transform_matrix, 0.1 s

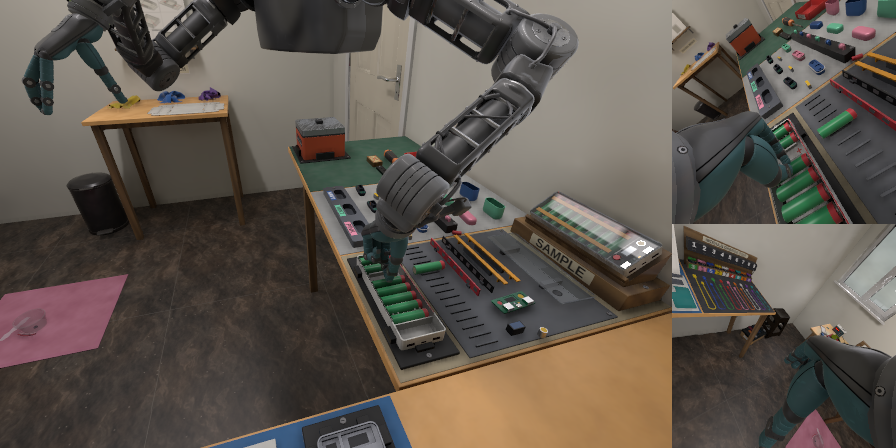R 530 -37 312, 0 0 -100, 100 0 0, 96, tips 15 -12 123, 21 106 124, 4 106 125, -13 107 122. L 259 469 33, 9 14 -99, 51 85 17, 0, tips 15 -40 123, 17 -53 124, 6 -44 70, -10 -41 62. Base. Camera 658 715 431, -61 -58 -53, -69 73 0
right matrix: 0.000 1.000 0.000 0.530 1.000 0.000 -0.001 -0.037 -0.001 0.000 -1.000 0.312; gripper: 0.096; thumb: 0.015 -0.012 0.123; index: 0.021 0.106 0.124; middle: 0.004 0.106 0.125; ring: -0.013 0.107 0.122
left matrix: -0.858 0.505 0.091 0.259 0.513 0.846 0.143 0.469 -0.004 0.169 -0.986 0.033; gripper: 0.000; thumb: 0.015 -0.040 0.123; index: 0.017 -0.053 0.124; middle: 0.006 -0.044 0.070; ring: -0.010 -0.041 0.062
base: 0.000 0.000 0.000

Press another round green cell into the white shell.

right matrix: 0.000 1.000 -0.001 0.529 1.000 0.000 -0.001 -0.036 -0.001 -0.001 -1.000 0.313
left matrix: -0.858 0.506 0.085 0.239 0.513 0.847 0.137 0.478 -0.003 0.161 -0.987 0.049; gripper: 0.005; thumb: 0.015 -0.031 0.124; index: 0.015 -0.062 0.125; middle: 0.006 -0.044 0.072; ring: -0.010 -0.040 0.066
base: 0.000 0.000 0.001
